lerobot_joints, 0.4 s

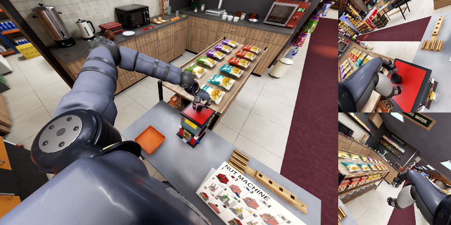R joints 96 107 -86 126 106 -28 -12, 460 -370 561, 51 24 -82, 75 34 57, 37, tips 15 20 124, 23 73 125, 6 73 126, -10 40 66, -21 39 60. L joints 97 54 -115 108 70 -36 29, 540 184 332, -1 0 -100, -80 59 1, 42, tips 15 -18 124, 24 -75 125, 6 -75 125, -10 -40 66, -21 -39 60. Torso joints 879. Base. Head 40 52. Camera 108 48 824, 47 40 -79, 65 -76 0
{"right_j1.pos": 96.1, "right_j2.pos": 107.2, "right_j3.pos": -86.0, "right_j4.pos": 125.8, "right_j5.pos": 106.4, "right_j6.pos": -28.1, "right_j7.pos": -12.3, "right_grip.pos": 39, "right_thumb_x.pos": 15.1, "right_thumb_y.pos": 20.3, "right_thumb_z.pos": 124.5, "right_index_x.pos": 23.4, "right_index_y.pos": 73.0, "right_index_z.pos": 125.3, "right_middle_x.pos": 6.3, "right_middle_y.pos": 72.5, "right_middle_z.pos": 125.6, "right_ring_x.pos": -9.7, "right_ring_y.pos": 40.3, "right_ring_z.pos": 65.9, "right_little_x.pos": -21.0, "right_little_y.pos": 38.7, "right_little_z.pos": 59.8, "left_j1.pos": 96.5, "left_j2.pos": 54.0, "left_j3.pos": -115.0, "left_j4.pos": 108.3, "left_j5.pos": 69.8, "left_j6.pos": -36.1, "left_j7.pos": 28.6, "left_grip.pos": 44, "left_thumb_x.pos": 15.2, "left_thumb_y.pos": -17.9, "left_thumb_z.pos": 124.0, "left_index_x.pos": 24.0, "left_index_y.pos": -74.7, "left_index_z.pos": 125.3, "left_middle_x.pos": 6.3, "left_middle_y.pos": -75.2, "left_middle_z.pos": 125.3, "left_ring_x.pos": -10.1, "left_ring_y.pos": -40.1, "left_ring_z.pos": 66.2, "left_little_x.pos": -21.4, "left_little_y.pos": -39.3, "left_little_z.pos": 59.9, "t1.pos": 879.3, "forward.pos": 0.0, "left.pos": 0.0, "turn_left.pos": 0.0, "pan.pos": 40.2, "tilt.pos": 52.1}

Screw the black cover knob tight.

{"right_j1.pos": 96.1, "right_j2.pos": 107.3, "right_j3.pos": -86.4, "right_j4.pos": 125.7, "right_j5.pos": 106.6, "right_j6.pos": -27.9, "right_j7.pos": -12.8, "right_grip.pos": 39, "right_thumb_x.pos": 14.4, "right_thumb_y.pos": 20.0, "right_thumb_z.pos": 124.5, "right_index_x.pos": 23.4, "right_index_y.pos": 73.0, "right_index_z.pos": 125.3, "right_middle_x.pos": 6.3, "right_middle_y.pos": 72.5, "right_middle_z.pos": 125.7, "right_ring_x.pos": -9.7, "right_ring_y.pos": 40.3, "right_ring_z.pos": 65.4, "right_little_x.pos": -21.2, "right_little_y.pos": 39.1, "right_little_z.pos": 59.4, "left_j1.pos": 90.1, "left_j2.pos": 49.0, "left_j3.pos": -107.5, "left_j4.pos": 114.4, "left_j5.pos": 45.1, "left_j6.pos": -63.9, "left_j7.pos": 81.4, "left_grip.pos": 44, "left_thumb_x.pos": 15.2, "left_thumb_y.pos": -18.0, "left_thumb_z.pos": 124.0, "left_index_x.pos": 23.9, "left_index_y.pos": -74.8, "left_index_z.pos": 125.3, "left_middle_x.pos": 6.3, "left_middle_y.pos": -75.1, "left_middle_z.pos": 125.3, "left_ring_x.pos": -10.1, "left_ring_y.pos": -40.1, "left_ring_z.pos": 65.8, "left_little_x.pos": -21.1, "left_little_y.pos": -39.4, "left_little_z.pos": 60.0, "t1.pos": 879.8, "forward.pos": 0.0, "left.pos": 0.0, "turn_left.pos": 0.0, "pan.pos": 40.2, "tilt.pos": 52.1}
